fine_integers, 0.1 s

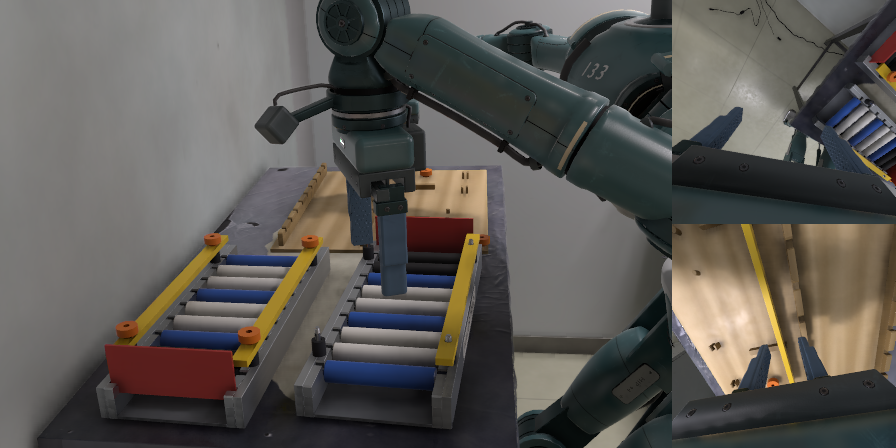R 454 -611 103, 0 -1 -100, 100 1 0, 40. L 355 459 310, -1 0 -100, 35 -93 0, 110. Base. Camera 261 1128 590, 18 -92 -35, -98 -17 -6
45382,-61095,10312,22000,22323,-169,3958,35530,45870,30955,-30885,-5663,91,11000,0,0,0

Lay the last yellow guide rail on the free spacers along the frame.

44334,-59810,10712,21932,22452,-40,3958,35508,45866,30968,-30886,-5663,85,11000,-11,0,1
